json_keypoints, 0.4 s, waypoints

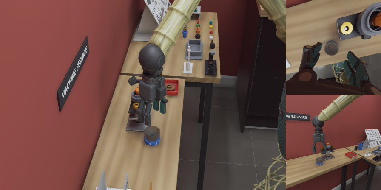R 661 72 118, 0 -2 -100, -55 -84 2, 75. Camera 585 1256 1002, 8 -83 -56, -100 -9 -1
{"arm": {"points": [661.9, 75.1, 238.2, 687.6, 112.3, 117.2, 635.4, 32.6, 119.1]}}

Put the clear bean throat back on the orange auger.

{"arm": {"points": [660.9, 80.2, 158.5, 686.1, 118.9, 37.9, 635.1, 38.5, 39.1]}}
